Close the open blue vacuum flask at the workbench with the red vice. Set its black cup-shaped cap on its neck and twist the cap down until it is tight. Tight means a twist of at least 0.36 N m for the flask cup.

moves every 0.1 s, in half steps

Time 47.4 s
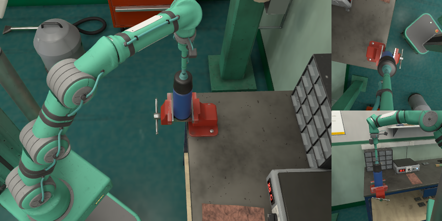C558 R509741439501600501405501470000e435666378

R502538500498580502500
R500538500500580502500
R500538498500580502500
R502538500500580502500
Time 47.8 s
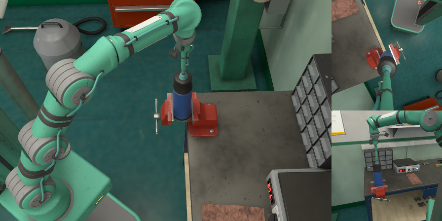C558 R509742439501600501404501529000e434666378

R502538500498580502500
R500538500498580504500
R500540500500580504500
R502540500500580502500
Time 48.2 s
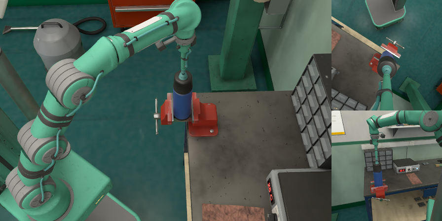C558 R509742439501600501432500574000e434666378

R502540500498580502500
R500540500498580504500
R500540500500582504500
R502540500500582502500
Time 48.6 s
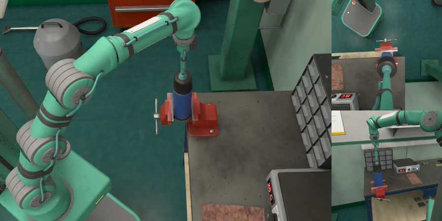C558 R508743439501600501495499600000e434666378

R502540500500580502500
R502540500500580504500
R502538500500580504500
R502538500498580502500
